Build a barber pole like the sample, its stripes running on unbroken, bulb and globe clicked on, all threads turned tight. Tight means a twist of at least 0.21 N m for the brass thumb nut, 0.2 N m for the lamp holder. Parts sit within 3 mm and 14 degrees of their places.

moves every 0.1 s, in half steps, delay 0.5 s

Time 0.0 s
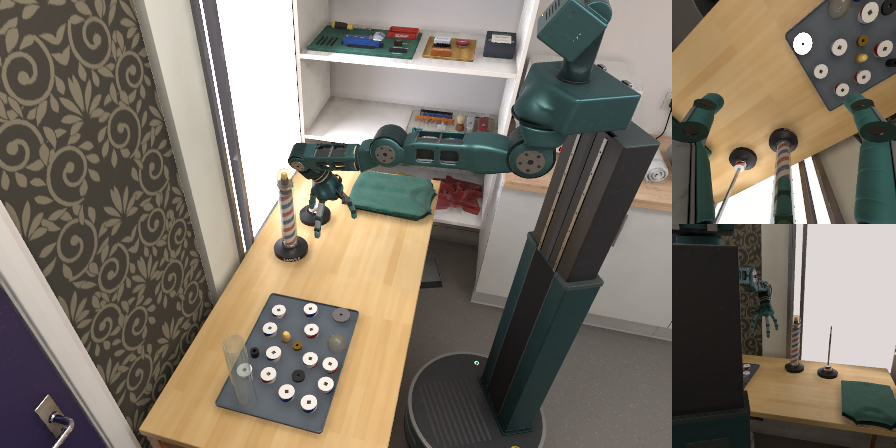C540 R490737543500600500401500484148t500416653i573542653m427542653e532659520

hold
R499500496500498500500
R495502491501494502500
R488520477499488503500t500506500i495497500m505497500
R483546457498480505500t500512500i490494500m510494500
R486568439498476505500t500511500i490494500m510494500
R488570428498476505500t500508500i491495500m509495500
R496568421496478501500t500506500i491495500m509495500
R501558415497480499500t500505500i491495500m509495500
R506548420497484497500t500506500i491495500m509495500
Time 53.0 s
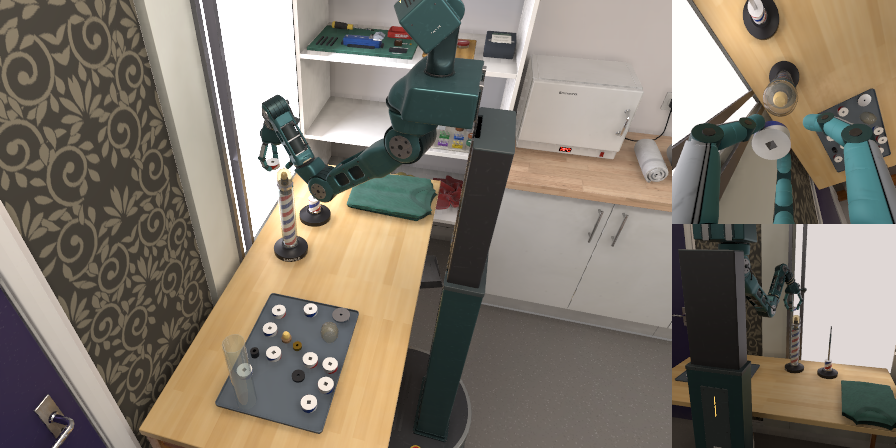C540 R449712588499600502525502403053t500465653i530517653m470517653e489706544

R555528594500508500500
R557532590500508502500
R557538580500508502500t500502499
R556540566500508502500m503498499
R542534548500506502500
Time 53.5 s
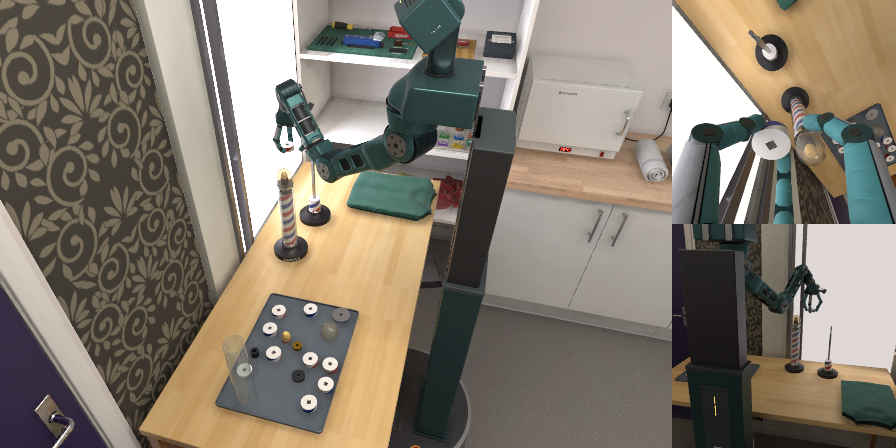C540 R459714616501600501517501401053t500465653i530517653m470517653e495699560

R528526530t500502500
R516522516502502500500
R510520508502502500500
R504512504
hold
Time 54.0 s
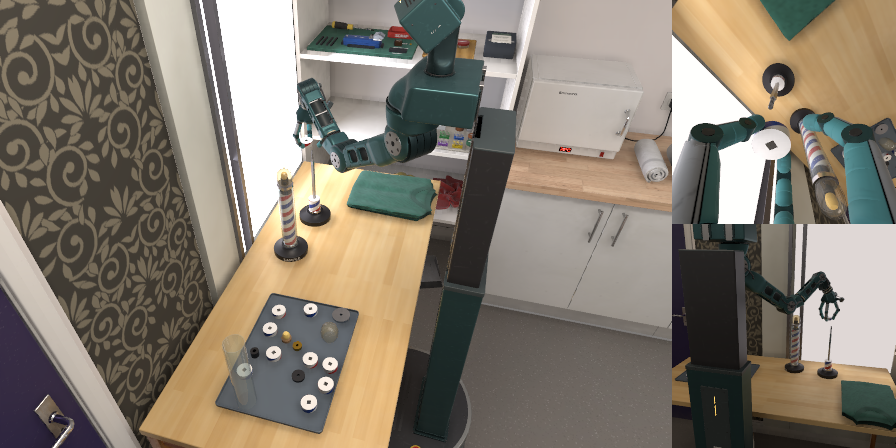C540 R474723637500600500510500400052t500466652i530517653m470517652e505697570

hold
hold
R500500498t500503499
hold
hold
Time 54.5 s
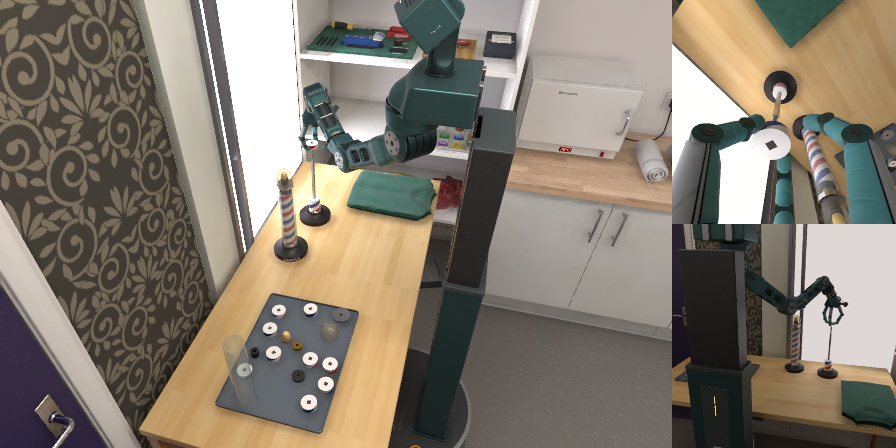C540 R477728641500600500508500400052t500465653i530517653m470517652e509698571

hold
R500506500500498502500
R498514500t500502500
R500522500498498502500
R500526500
R500538500500500500500
R498548498
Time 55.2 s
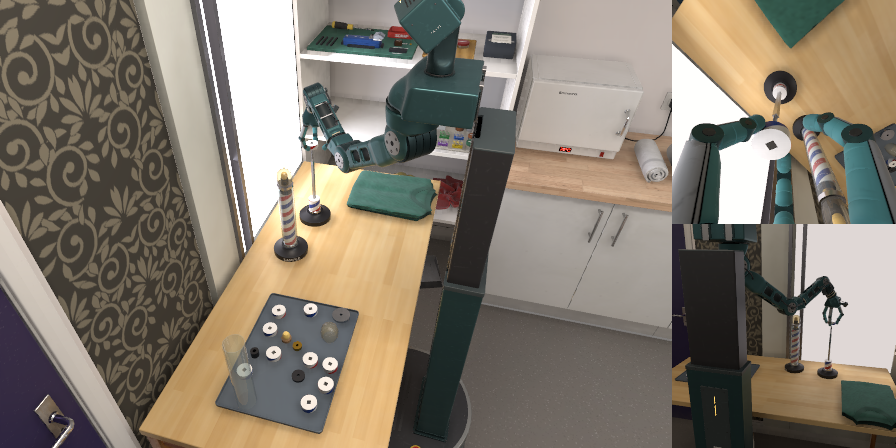C540 R477728641500600500508500400052t500466652i530517653m470517652e509698571

R500552498
R500546500m502499500
R500540500
R500534500502500504500
R502528498506500514500t500502499
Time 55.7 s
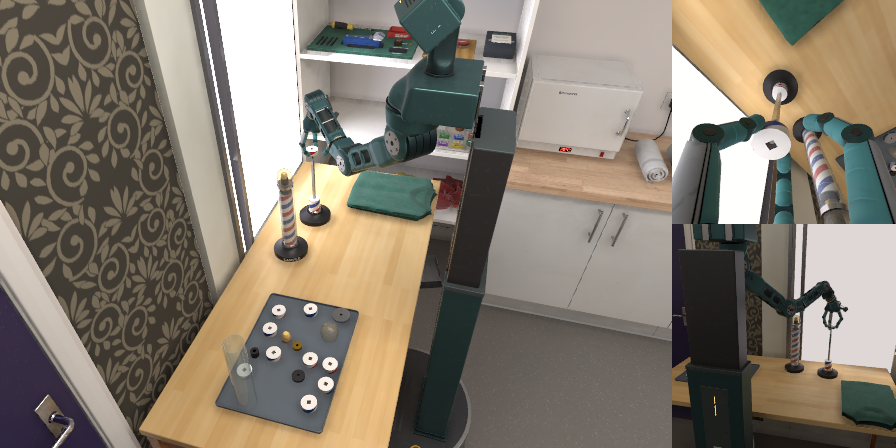C540 R477736641499600499509499400052t500466653i530517653m470517652e510701570

R504526498512500524500
R506524498516500530500
R506526496516500534500
R504526498516500536500m503499499
R502528498514498534500
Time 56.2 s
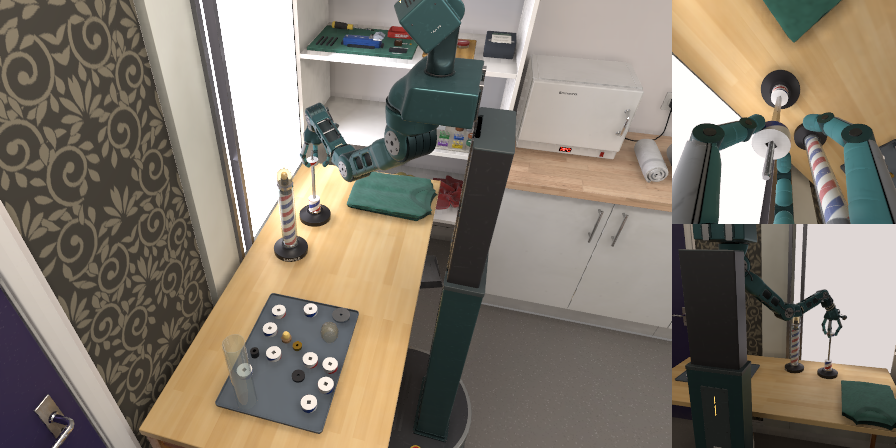C540 R477747641497600500509501400052t500466653i530517653m470517653e511704567

R502530498512500526500
R502534500508500516500
R500558500
R500582500
R500598500
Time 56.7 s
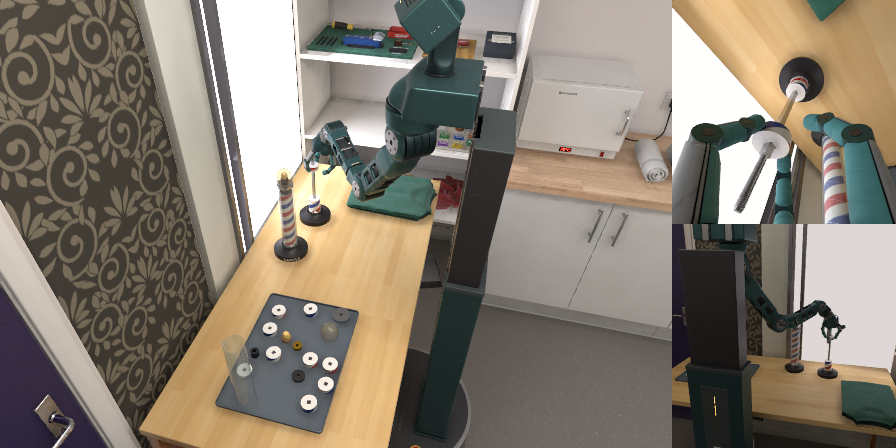C540 R477754641468594514507517402052t500466652i530517653m470517653e522717558

R500600500
R500590500
R500574500m502499499
R500550498
R500530498t500499500i502501500m499500499
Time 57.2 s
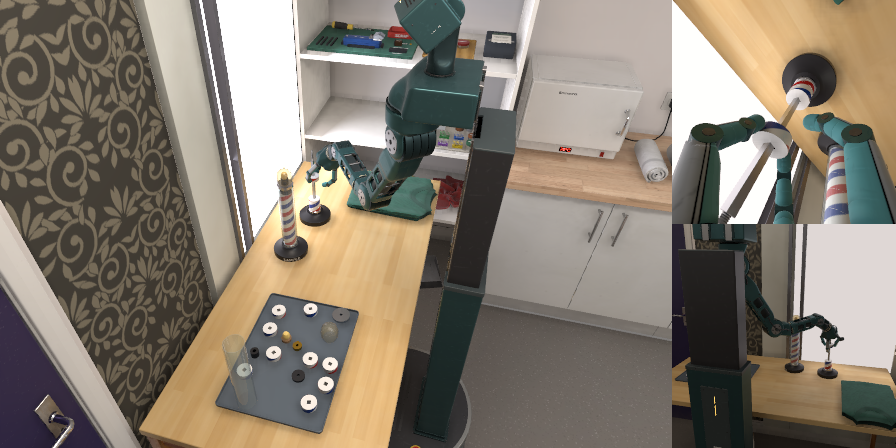C540 R477769641459590517506521403052t500466652i530517653m470517652e527721552

R500512500t500495500i505503500m496503500
Rt500495500m495503500
Rt500496500
hold
hold
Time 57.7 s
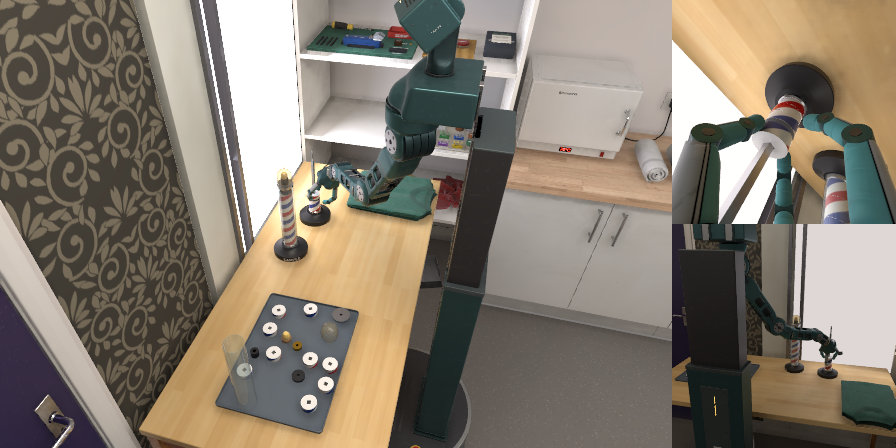C540 R477789641459590517506522403052t500465652i530517653m470517652e525719555

hold
R510498496
R522496486498502498500
R542500462496502492500
R552508436494504486500
R535516410490502482500
R507518396488498480500
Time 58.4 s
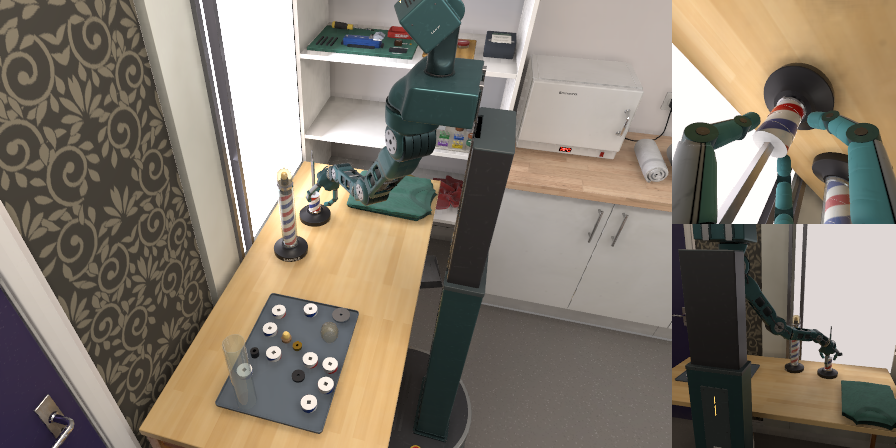C540 R477789641459590518506522403064t500460652i535520653m465520652e525719556

R483518392490494480500
R469516392490492480500
R463512392492492482500
R463508392492494484500
R463506392494494486500
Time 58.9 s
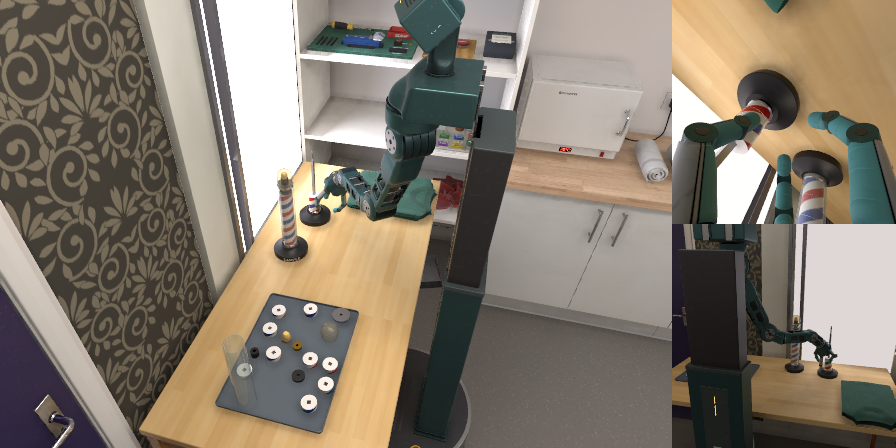C540 R487791628468594514505517402064t500460652i535520653m465520652e531727542

R463506392494494488500
R461506392496494490500
R461506392496494490500
R463506392496494492500
R463508392496494492500
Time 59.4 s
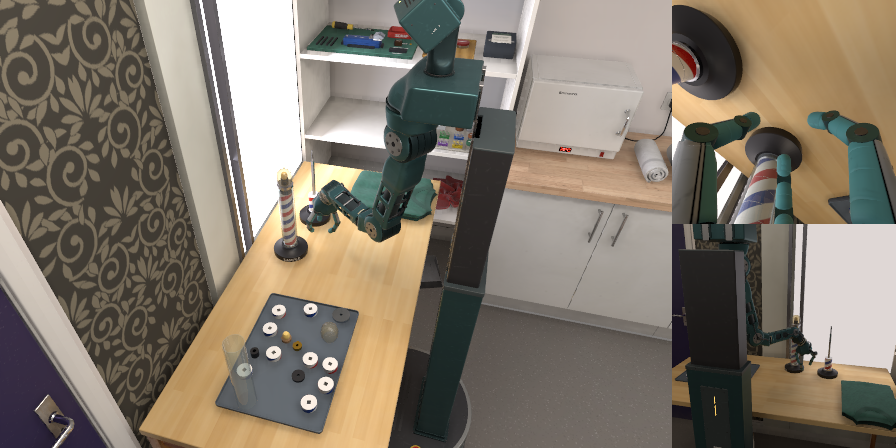C540 R480794599484599506513508401064t500460652i535520653m465520652e532732526

R463510390496494494500
R465510392496496494500
R467510392496496496500
R465512390496496496500
R469514390498496496500
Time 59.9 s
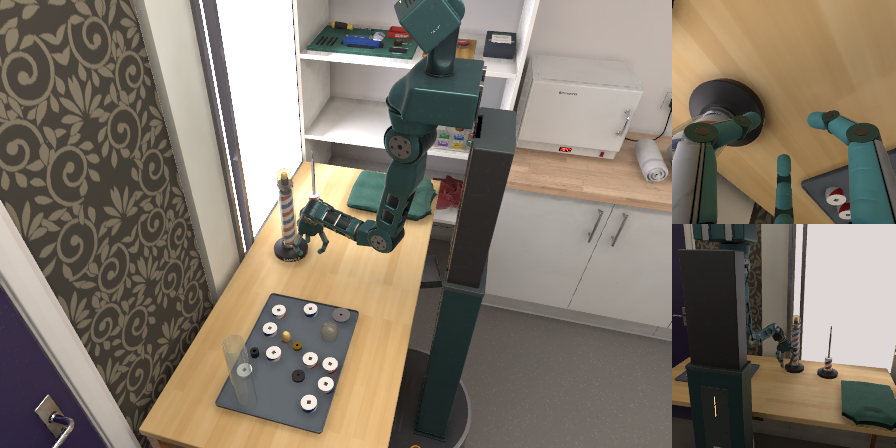C540 R470796570493600503519504402064t500460652i535520653m465520652e534733517

R469512392498496498500
R469512396
R469512404498498500500
R474512428
R482512452
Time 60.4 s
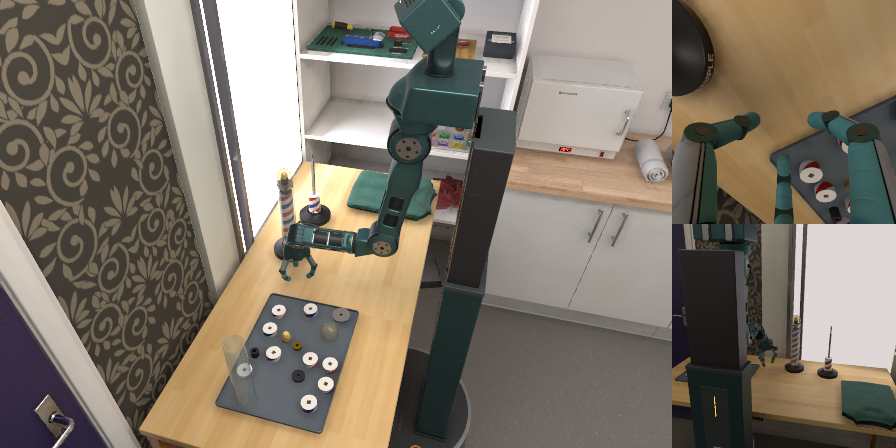C540 R461799541499600501523501403064t500460652i535520653m465520652e531733513

R490514472
R494516482
R496510492
hold
hold
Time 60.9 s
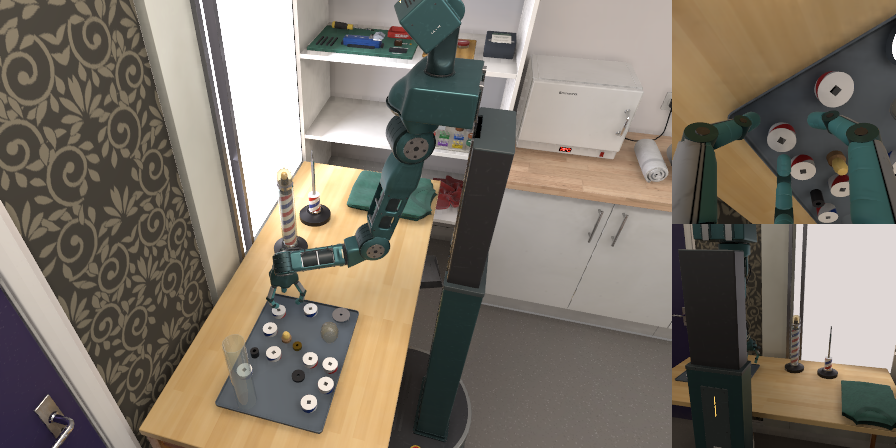C540 R454802515500600501525501403064t500460652i535520653m465520652e522731508

hold
hold
hold
hold
R500508500500498498500
R500518500
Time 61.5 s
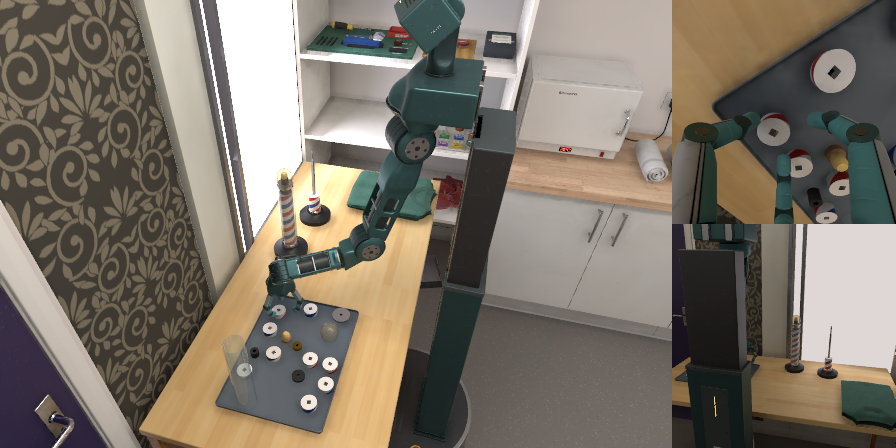C540 R452805510499600500525500403064t500460652i535520653m465520652e519730506

R500524500
R500524500
R500520500
R500514500t500503500i497498500m502499501
R500508500t500505500i495497500m504498501
Rt500505500m504498500
Rt500504500i495497499m505497499
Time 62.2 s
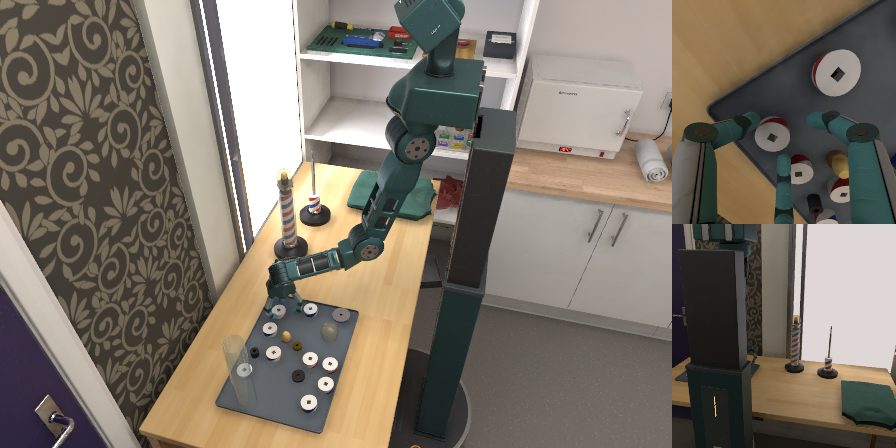C540 R452808510500600500526500403064t500460652i535520653m465520652e518730506

Rt500513496i483490494m517490494
Rt500502499i497498499m503498499
Rt500505499i497498500m505497499
R500498500
R500486500t500503499i501501500m504498499
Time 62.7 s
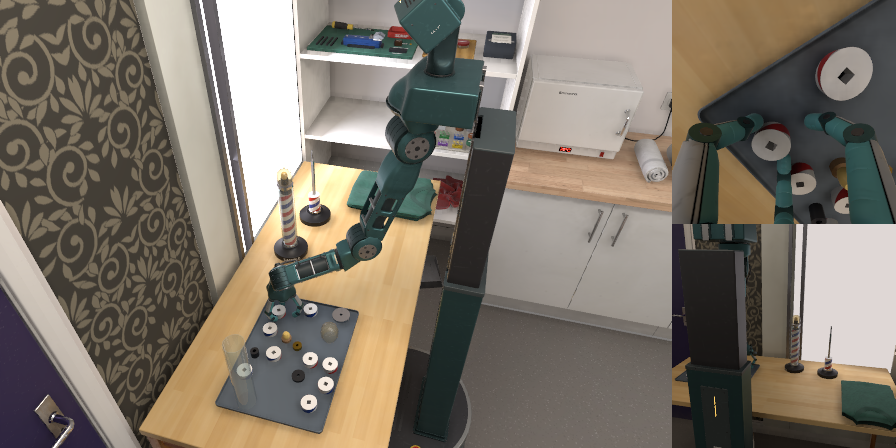C540 R452811511500600500526500403056t500464652i531518653m468518653e516729506

R500470502i503502500m503498499
R496444514500502500500t500501500m502499500
R490422530500506500500t500501500i503502501m501499500
R486410546502510498500t500501500m501499500
R484410556504512498500t500501500i502501501m501499500
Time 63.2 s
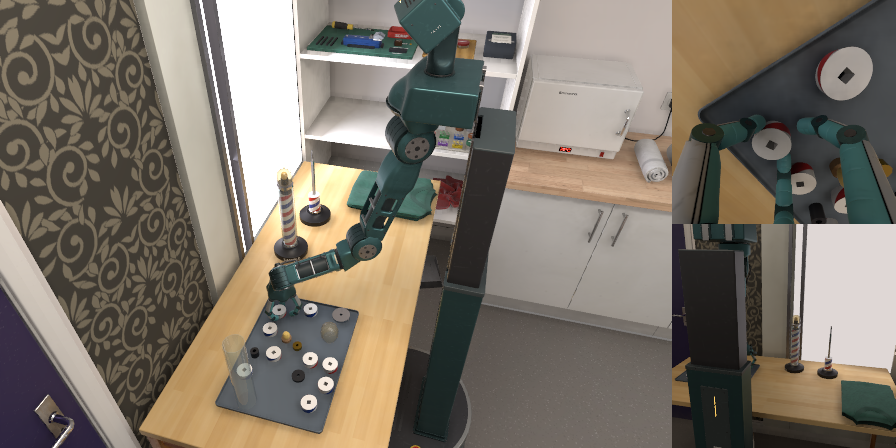C540 R452811511500600500526500403046t500467652i523513651m471517652e516729506

R480412562504512498500
R480414564502512498500m501499500
R480414564502512498500i501501500m501499499
R480414564502512500500m501499499
R480412562502510502500
